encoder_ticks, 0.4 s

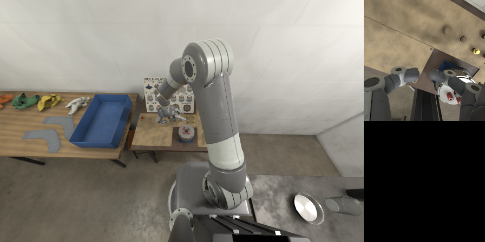R joints -23 35 11 111 -22 42 99, 490 272 125, 0 0 -100, 37 -93 0, 17, tips 0 -21 158, 30 124 157, 0 19 160, -30 121 160. Torso joints 844. Camera 10 159 874, 55 1 -84, 3 -100 0
1785,2445,2174,3306,1802,2521,3171,17,0,-21,158,30,124,157,0,19,160,-30,121,160,844

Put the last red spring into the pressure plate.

1653,2565,2113,3059,1823,2653,3422,17,0,-21,158,30,124,157,0,19,160,-30,125,156,844
